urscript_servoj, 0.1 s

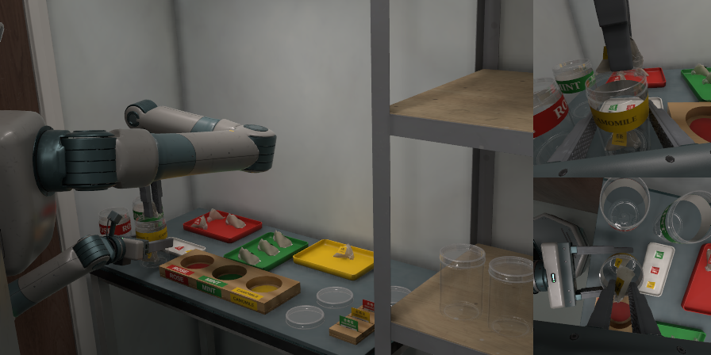R joints 75 43 -74 114 82 -100 10, 547 -210 164, -1 -1 -100, 86 -50 0, 23. L joints 12 -5 -60 103 -42 -56 -132, 562 -202 72, 90 -34 -27, -36 -93 0, 79. Torso joints 777. Base. Camera -1295 -773 871, 94 13 -32, 12 -99 -6
servoj([1.3114, 0.7462, -1.2973, 1.9956, 1.4357, -1.7421, 0.1674]) # right
rq_move(208) # right
servoj([0.2159, -0.0872, -1.0466, 1.7903, -0.7391, -0.9826, -2.3006]) # left
rq_move(98) # left
set_torso([0.777])
set_base([0.000, 0.000, 0.0000])

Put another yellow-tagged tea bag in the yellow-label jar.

servoj([1.2458, 0.7365, -1.3496, 1.9768, 1.3491, -1.6663, 0.1578]) # right
rq_move(211) # right
rq_move(126) # left
set_base([0.000, 0.000, 0.0004])
